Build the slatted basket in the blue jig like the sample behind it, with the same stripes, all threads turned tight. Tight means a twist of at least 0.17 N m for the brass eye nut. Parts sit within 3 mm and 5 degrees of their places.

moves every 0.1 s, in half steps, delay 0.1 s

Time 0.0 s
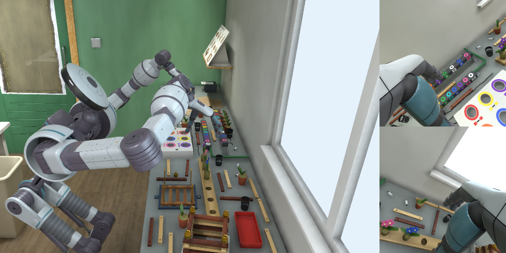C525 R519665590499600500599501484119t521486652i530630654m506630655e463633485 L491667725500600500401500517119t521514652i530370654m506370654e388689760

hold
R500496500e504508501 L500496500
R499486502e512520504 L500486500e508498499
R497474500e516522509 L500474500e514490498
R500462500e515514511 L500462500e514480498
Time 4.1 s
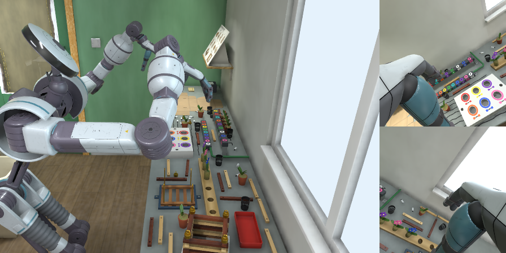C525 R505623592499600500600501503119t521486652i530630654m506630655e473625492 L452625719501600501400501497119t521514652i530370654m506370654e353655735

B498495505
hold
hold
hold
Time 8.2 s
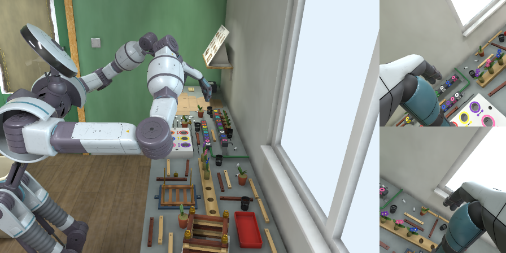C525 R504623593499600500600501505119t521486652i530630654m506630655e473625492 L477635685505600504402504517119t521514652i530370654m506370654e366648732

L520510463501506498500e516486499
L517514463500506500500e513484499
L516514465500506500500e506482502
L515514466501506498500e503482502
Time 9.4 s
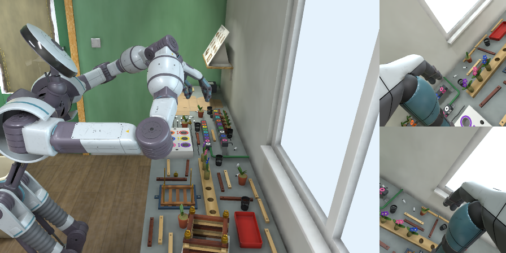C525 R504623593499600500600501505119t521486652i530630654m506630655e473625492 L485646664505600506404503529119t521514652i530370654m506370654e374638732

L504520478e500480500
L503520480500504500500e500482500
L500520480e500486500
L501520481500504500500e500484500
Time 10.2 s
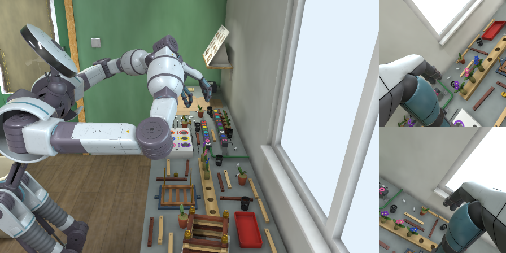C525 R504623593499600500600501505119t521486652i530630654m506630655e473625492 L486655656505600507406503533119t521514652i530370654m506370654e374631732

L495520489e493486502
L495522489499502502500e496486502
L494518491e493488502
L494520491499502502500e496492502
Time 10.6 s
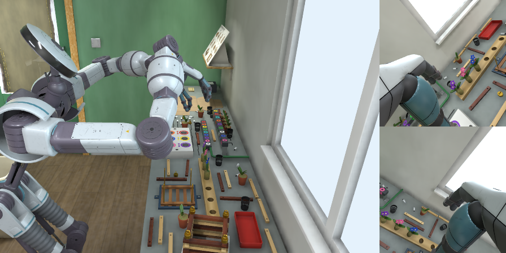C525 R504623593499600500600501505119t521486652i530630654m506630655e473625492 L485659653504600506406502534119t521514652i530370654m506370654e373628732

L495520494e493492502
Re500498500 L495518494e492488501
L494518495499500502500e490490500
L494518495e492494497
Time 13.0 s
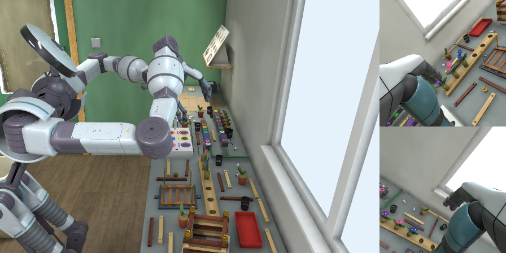C525 R504623593499600500600501505119t521486652i530630654m506630655e473625492 L479675649500600500406500535119t521514652i530370654m506370654e367622732

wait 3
Li502500500m501500500
Li503500500m502500500
Li503500500m503500500
hold
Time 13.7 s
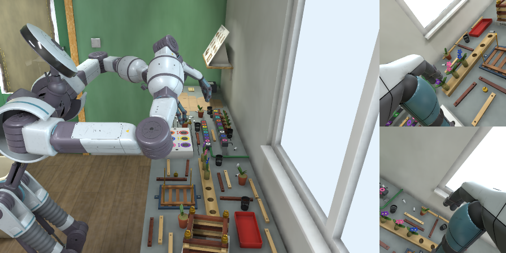C525 R504623593499600500600501505119t521486652i530630654m506630655e473625492 L478675649500600500406500535119t521514652i532371654m507370654e367622732

hold
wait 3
Re497480490
Re492454477
Re488438469
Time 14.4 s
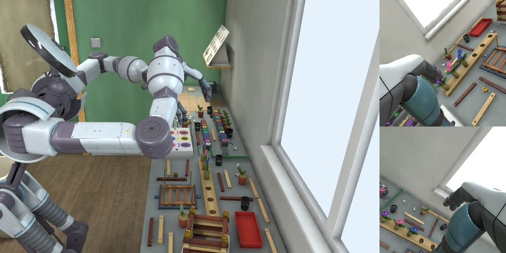C525 R504624593499600500600501505119t521486652i530630654m506630655e473624491 L479675649500600500406500535119t521514652i533371654m509370654e367622732

Re485434467
Re484438471
Re481436471 Le497496500
Re479434477
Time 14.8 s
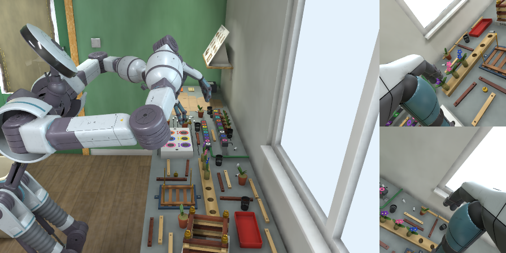C525 R504623593499600499600501505119t521486652i530630654m506630655e470610485 L478675649500600500406500535119t521514652i533371654m509370654e367622732

R500496500e477432478
Re476434482
Re476442482
hold
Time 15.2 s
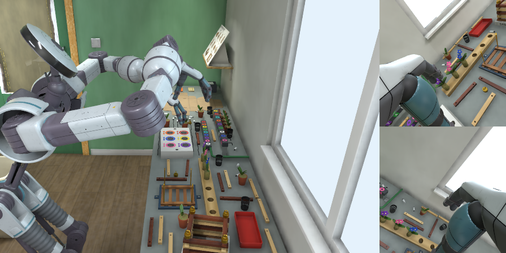C525 R504624593499600499600501505119t521486652i530630654m506630655e465596480 L478675649500600500406500535119t521514652i533371654m509370654e367621732

hold
hold
hold
hold
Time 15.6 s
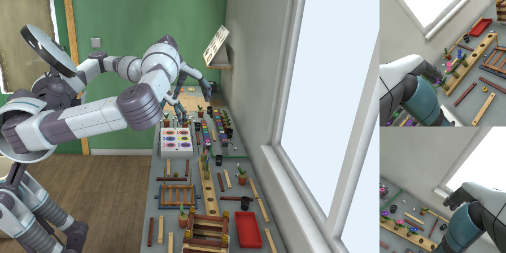C525 R504623593499600500600501505119t521486652i530630654m506630655e463592479 L478675649500600500406500535119t521514652i533371654m509370654e367621732

L499500502
hold
Ri502500500m501500500
Ri503500500m502500500
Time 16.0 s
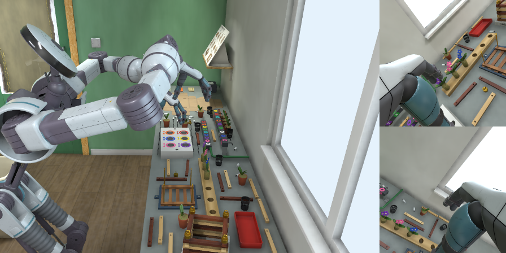C525 R504623593499600500600501505119t521486652i530630654m506630655e463592479 L478675649500600500406500535119t521514652i533371654m509370654e367621732

Ri503500500m503500500
hold
hold
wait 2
R496512482t500501500i500496501m500498500 L501504496500510500500t500499500i500504501m500502500
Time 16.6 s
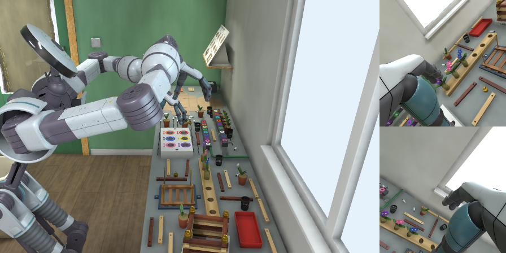C525 R504623593499600500600501505119t521486652i533629654m509630655e463592479 L478675649500600500406500535119t521514652i533371654m509370654e367621732

R492526460t500505501i500492501m500495500 L500510493498524499500t500495501i500508501m500505500
R487542436t500508501i500490501m500492500e487524433 L499518487498540499500t500492501i500510501m500508500e504516501
R483550421t500510501i500490500m500490500e480530419 L499522484500550500500t500490501i500510500m500510500e516514499
R482556413t500510501i500490500m500489500e476540411 L499526484500554500500t500490501i501510500m500511500
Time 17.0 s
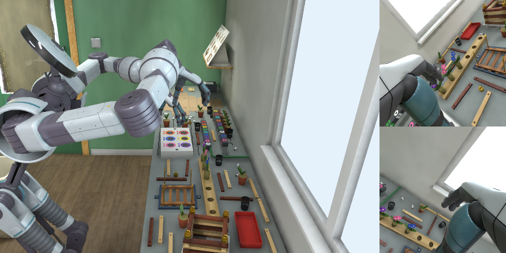C525 R502628586499600500600501505111t522491653i533621655m509625654e462595471 L478677648501600500414501550111t522509653i533379655m509375654e367623732

R482558413t500510500i500490500m500489500e472542410 L501526486499556502500t500490500i501510500m500511500
R483558415t500511500i501490500m500489500e466538411 L501524486499556502500t500489500i500510500m500511500
R483556415500500500500t500510500i501490500m500489500e461536414 L499524487500556500500t500489500i500511500m500511500
R481558414t500510500i500490500m500489500 L499526487500556500500t500490500i500511500m500511500
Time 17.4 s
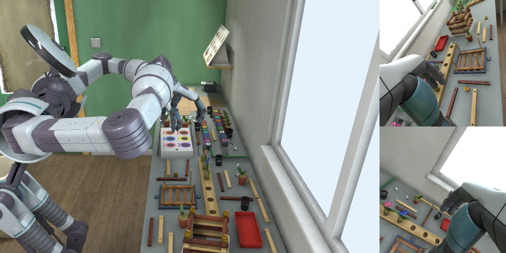C525 R499640567500600500600500505084t522505653i533608655m509611654e456603452 L478682645500600500441500581085t522495653i534392655m509389654e373622731

R481558414t500510500i500489500m500489500 L499526484499556502500t500490500i500511500m500511500
R482556413t500510500i500489500m500489500 L499524484499556502500t500491500i500510500m500511500
R482558413t500510500i500489500m500489500e440538419 L501526486502556501500t500490500i500510500m500511500
R481556414t500509500m500489500e435534423 L501526486502556501500t500491500i500511500m500511500e562488476
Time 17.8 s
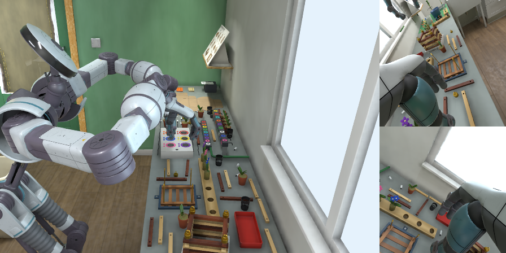C525 R495653548500600500600500505058t522517653i534594655m509597655e446613434 L478688642501600499479501598058t522483653i534406655m509403654e383622729

R481556414t500509500i500494500m500490500e431534425 L498524486500556500500t500490500i500506500m500510500e567488477
R481556414t500510500i500495500m500495500 L498524486500556500500t500490500i500506500m500505500
R481558414t500501499i500497499 L498526486502556501500t500491500m500505500
R482556413t501510497i499492498m500494498 L501526486502556501500t500495499i499506499m500504499
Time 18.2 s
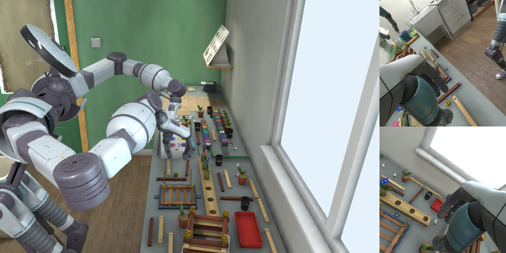C525 R491665530500600500600500505036t522528654i534585655m509585655e432621417 L478693639501600499520501598035t522471654i534416655m509415655e396620724

R482558413t500502500i500499500m500499500 L501526486502556501500t500500499i500501500m500501500e564500467
R481558414500502500500t500504500i500499500m500498500e410524444 L499526484502556501500t500500499m501500500e564496463
R479556413t500512498i499495499m500494499 L498526486503556500500t500490498i500504499m500504499e563498462
R481554414t499500500i500502500m500501500 L499524484501556498500t500501501i500499500m500501500e557498463
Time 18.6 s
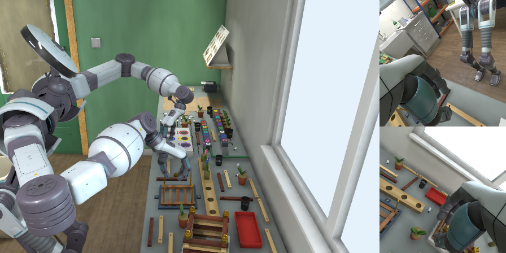C525 R487677511500600500600500504028t522533653i533581654m509582654e413628404 L478699636500600499558501581028t522467653i534419655m509418654e410621717

R479560413 L498526486503556500500t500502501i500499500e556500461
R481556414 L501522486503556500500t500503501e554498460
R482564420t500497501 L499528487502556501500e551502461
R488576442 L499526487502556501500t500499500
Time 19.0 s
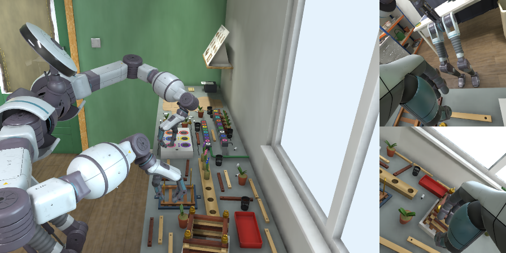C525 R483690493500600500600500504028t521534653i533583654m509583654e393632395 L477704632501600499586500550027t522466653i534419655m509419654e422621709

R493588465 L501522486503554500500
R498580486 L501522488501544498500
R500558497 L500516493501532498500e523498479
R499530502 L498508499502516501500
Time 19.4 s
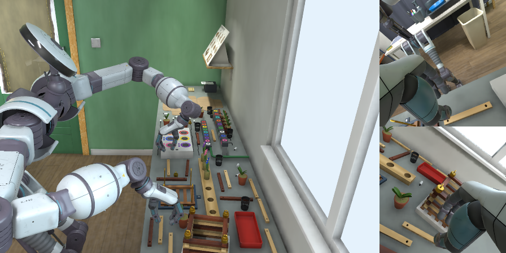C525 R482706484499600501600501504030t521533653i533583654m509583654e384635392 L477709629500600499599500514026t522465653i534419655m509419654e430623702

L498500499
R500498500 L500496500501500498500
L500500500
L500502500500500500500
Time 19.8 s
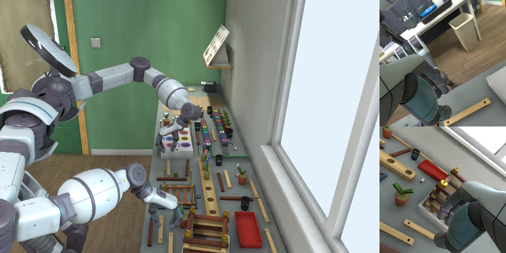C525 R481710484500600500600500504030t521533653i533583654m509583654e384636392 L477710629500600500600500507026t522465653i534419655m509419654e432622701

R500506500
R498536503
R495570504
R496588502
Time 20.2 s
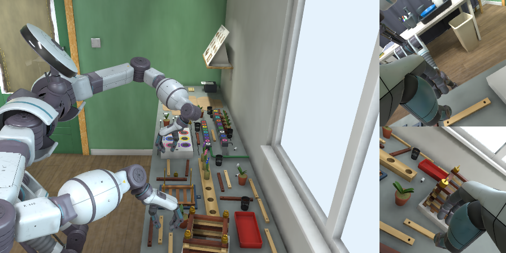C525 R481713484500600500600500504030t521533653i533583654m509583654e385637393 L477710629500600500600500507026t522465653i534419655m509419654e432622701

R499584502
R500562500e516508505
R498536499e510500503
R500512500e503504502
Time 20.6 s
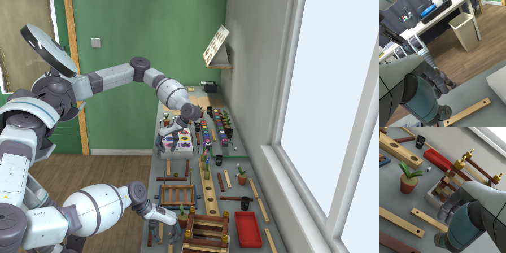C525 R481730485499600501600501504030t521533653i533583654m509583654e389641394 L477710629500600500600500507026t522465653i534419655m509419654e432622701

Re500504500
hold
hold
hold
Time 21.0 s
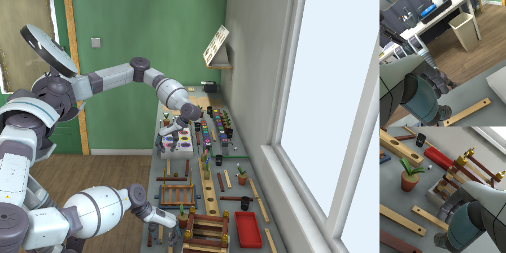C525 R481732485500600500600500504030t521533653i533583654m509583654e389641394 L477710629500600500600500507026t522465653i534419655m509419654e432623701

R500502500
R499506502 L500500500
R500510500
R500510500
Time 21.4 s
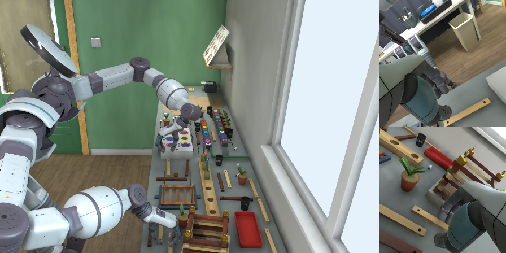C525 R481732485500600501600500504030t521533653i533583654m509583654e389642394 L477710629500600500600500507026t522465653i534419655m509419654e432622701

R500510500
R500508500
R500508500
R500508500
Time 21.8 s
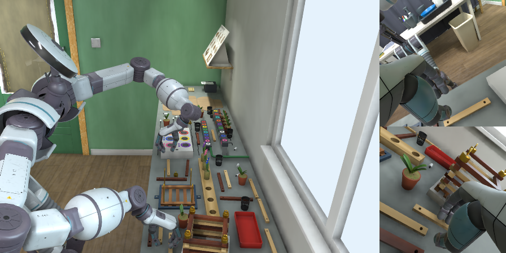C525 R481734485500600501600500504030t521533653i533583654m509583654e390642394 L477710629500600500600500507026t522465653i534419655m509419654e432622701

R500510500
R500510500
R500508500
R500500500
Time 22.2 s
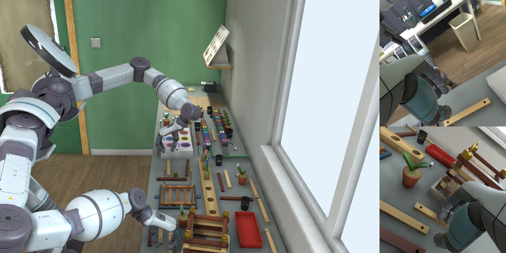C525 R481736485500600501600500504029t521533653i533583654m509583654e390643394 L477710629500600500600500507026t522465653i534419655m509419654e432622701

hold
Ri500500501
hold
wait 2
R498502499i501501500
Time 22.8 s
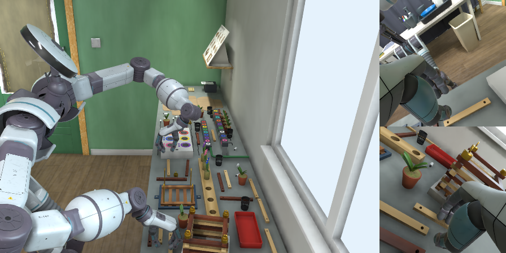C525 R481736485500600501600500504029t521533653i533583655m509583654e390643394 L477710629500600500600500507026t522465653i534419655m509419654e432622701

R493504500
R487504501
R478504499
R474504498
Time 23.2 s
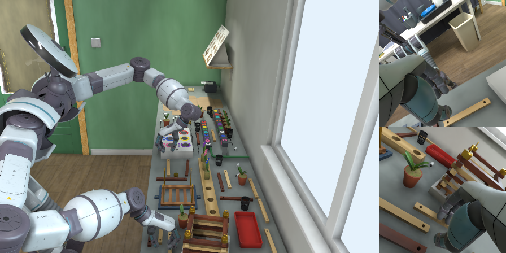C525 R479736485500600501600500504030t521533653i534584655m509583654e389643394 L477710629500600500600500507026t522465653i534419655m509419654e432622701

R477504498
R484504498
Ri499499499
R497504500
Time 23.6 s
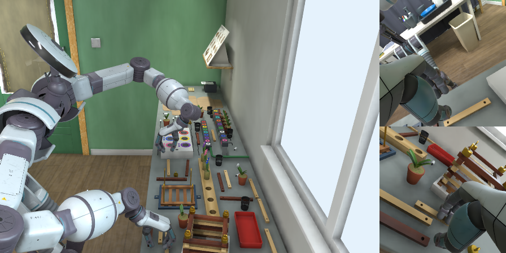C525 R475736485500600501600500504030t521533653i534584655m509583654e386642393 L477710629500600500600500507026t522465653i534419655m509419654e432623701

hold
R500502500
Ri500501501
hold
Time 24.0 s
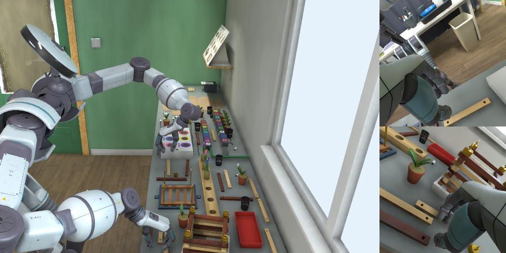C525 R475736485500600501600500504029t521533653i533582654m509583654e386642393 L477710629500600500600500507026t522465653i534419655m509419654e432623701

R500498500t500498500i500504501m500502500
R500490500500500500500
R510486500i500504500
R533490502i500501500
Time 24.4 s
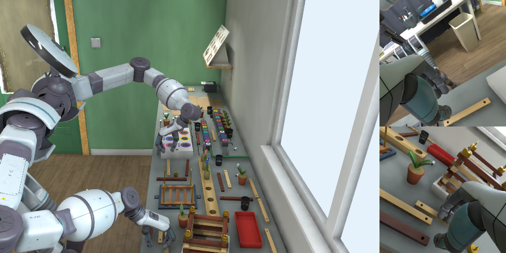C525 R475735485500600501600500504033t521531653i533586655m509585654e385642393 L477710629500600500600500507026t522465653i534419655m509419654e432623701

R543504502499500502500i500499500
R529526501
R510534500
R500522500
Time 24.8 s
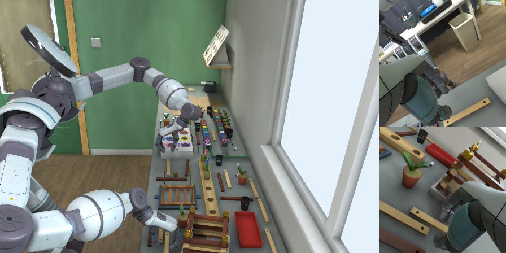C525 R481738485499600500600501504034t521531653i533585655m509585654e391644395 L477710629500600500600500507026t522465653i534419655m509419654e432622701

hold
hold
hold
Rt501502500i500497500m500498500
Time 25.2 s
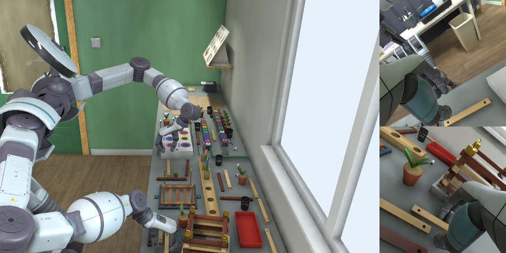C525 R481739485499600500600501504033t521531653i533585655m509585654e391645395 L477710629500600500600500507026t522465653i534419655m509419654e432622701

Rt501505500i500495500m500496500
Ri500495500
Rt500504500i500494500m500496500
Rt500504500i500494500m500496500
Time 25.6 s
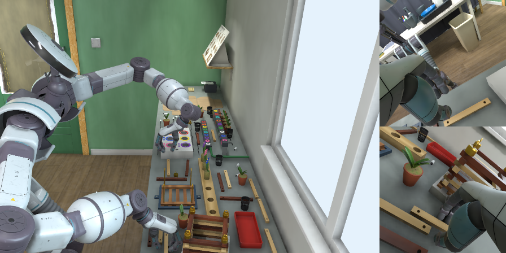C525 R481739485499600500600501504026t521535653i533580655m509581654e391644395 L477710629500600500600500507026t522465653i534419655m509419654e432623701

Rt500504500i500494500m500496500
Rt500505500i500494500m500496500
Rt500505500i500494500m500496501
R500504500t500505500i500494500m500496501
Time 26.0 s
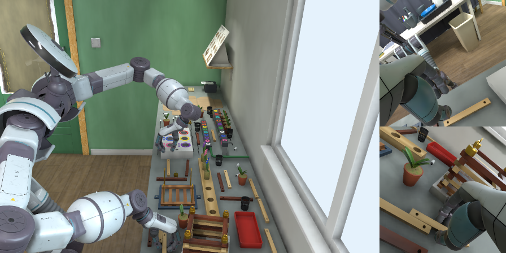C525 R481739485499600500600501504016t521538653i533573655m509576654e391644395 L477710629500600500600500507026t522465653i534419655m509419654e432622701

Rt500501500i500499500m500495500
R500504500i500500499m500494499
Rt500503499i500496499m500499499
Rt501512497i499492498m500496498
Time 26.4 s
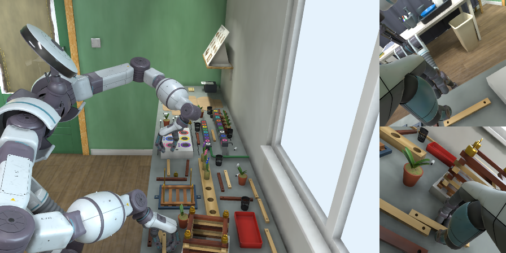C525 R481739485499600500600501504013t521539654i534572655m509572655e391645395 L477710629500600500600500507026t522465653i534419655m509419654e432622701

R500500500t502521494i498488496m500492496
R500476500t503527491i497486495m499489495
R500444500
R505408511
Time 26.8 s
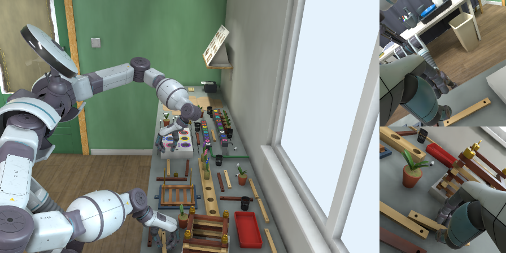C525 R481735485499600500600501504010t521541653i534570655m509572655e391644395 L477710629500600500600500507026t522465653i534419655m509419654e432623701

R508386526e506470499
R516380546e531474508
R523388564e557478517
R529414586e591488534
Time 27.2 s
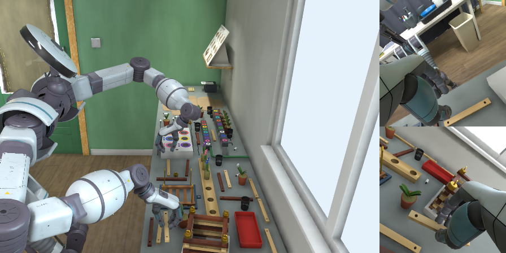C525 R483712492500600500600500504010t521541653i534570655m509572655e392639395 L477710629500600500600500507026t522465653i534419655m509419654e432622701

R535440605e615492547
R540470618e630498563
R542490625e633504575
R541498627e629508587
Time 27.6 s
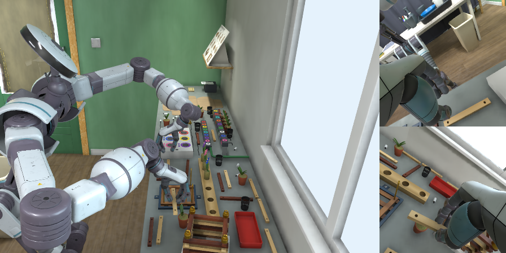C525 R491701514499600500600501504010t521541653i534570655m509572655e414637405 L477710629500600500600500507026t522465653i534419655m509419654e432623701

R541500627e622510597
R542496625e612506601
R541498624e603504607
R540498626e593508610
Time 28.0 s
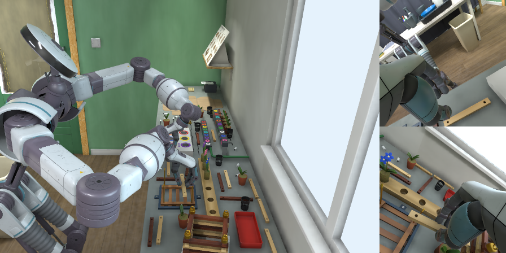C525 R499701541499600500600501504010t521541653i534570655m509572655e441638425 L477710629500600500600500507026t522465653i534419655m509419654e432622701

R539500623e581506609
R532498598e560502591
R524500569e538504563
R511500535e519504531
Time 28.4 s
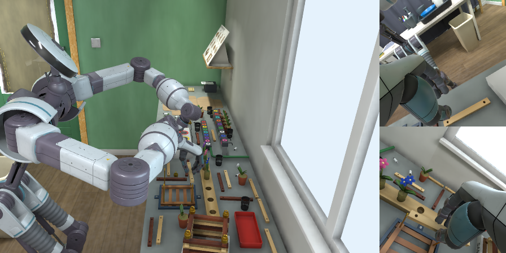C525 R507701565499600499600501504010t521541653i534570655m509572655e458639448 L477710629500600500600500507026t522465653i534419655m509419654e432622701

hold
hold
hold
R503510500502506497500
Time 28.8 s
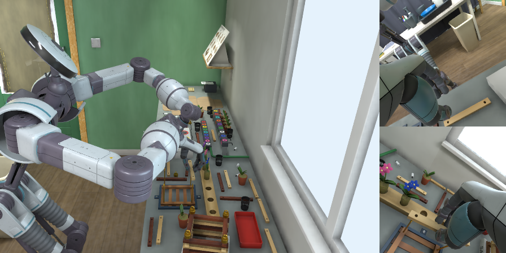C525 R507701568499600500600501504010t521541653i534570655m509572655e460640452 L477710629500600500600500507026t522465653i534419655m509419654e432623701

R504522501505512494500
R504528501
R503526500
R500524500
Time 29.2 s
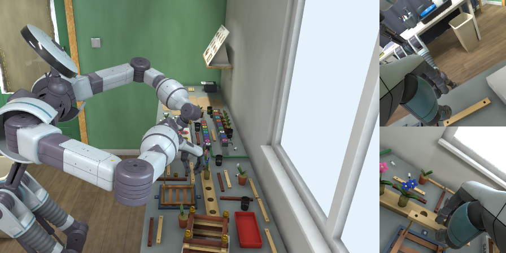C525 R508705568502600502600498498010t521541653i534570655m509572655e460643453 L477710629500600500600500507026t522465653i534419655m509419654e432623701

R498522499
R500514500
hold
hold
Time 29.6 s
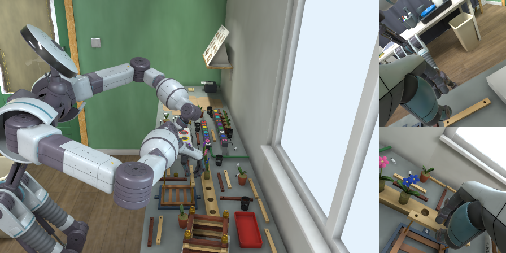C525 R508709568502600502600498499010t521541653i534570655m509572655e460646453 L477710629500600500600500507026t522465653i534419655m509419654e432623701

hold
R500530500e500508503
R500562500e499524504
R500578500e496538505
R500574500e495538506
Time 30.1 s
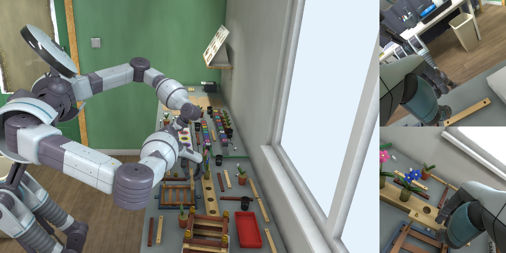C525 R508715568502600502600498498010t521541653i534570655m509572655e460648453 L477710629500600500600500507026t522465653i534419655m509419654e432623701

R500574500e495538506
R500570500e495538506
R498550499t505525491i497486494e496526505
R498526499
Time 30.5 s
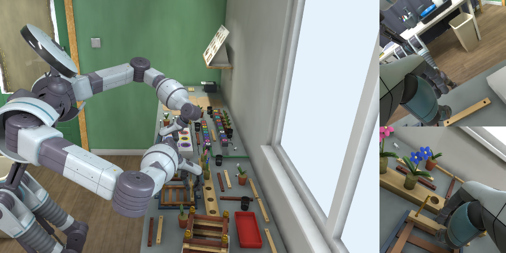C525 R508731568502600502600498498010t521541653i534570655m509572655e459656455 L477710629500600500600500507026t522465653i534419655m509419654e432623701

R500508500
R500502500
hold
hold
